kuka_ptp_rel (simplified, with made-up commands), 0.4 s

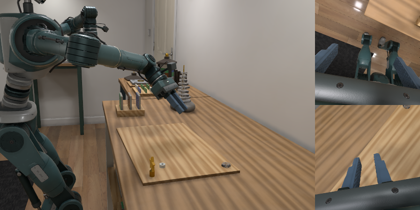R joints 84 73 -97 109 -142 79 96, 499 -471 114, 46 -54 -71, -76 -65 0, 26. L joints 102 51 -76 131 -69 102 -97, 309 170 250, 0 0 -100, 0 -100 0, 110. Torso joints 414. Base. Camera 19 -1359 387, 39 89 -25, 92 -39 2

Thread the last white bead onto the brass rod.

R: PTP_REL {A1 -4.50, A2 8.28, A3 -0.23, A4 -0.89, A5 -1.02, A6 0.98, A7 7.74}
